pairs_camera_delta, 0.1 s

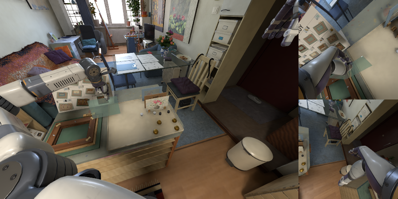R 373 -182 291, 0 75 66, 42 -60 68, 96, tips 15 -12 123, 21 106 124, 4 106 125, -13 107 122, -28 104 102. L -272 -9 639, 9 92 39, 25 36 -90, 0, tips 15 -41 124, 23 -52 125, 7 -52 125, -10 -43 56, -22 -42 51. Base. Head 25 41. Camera 598, 0 -75 -66

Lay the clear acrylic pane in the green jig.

R: position x=+0 y=+0 z=+0 rotation rx=+0.0 ry=+0.1 rz=+0.0 | L: position x=-60 y=+27 z=-27 rotation rx=-6.5 ry=+1.0 rz=-1.1 thumb thumb_x=+5 thumb_y=-33 thumb_z=-19 index index_x=-5 index_y=+18 index_z=-9 middle middle_x=-2 middle_y=+16 middle_z=-9 ring ring_x=+0 ring_y=+0 ring_z=+0 little little_x=+0 little_y=+0 little_z=+0 | base forward=+0 left=+0 turn_left=+0.0
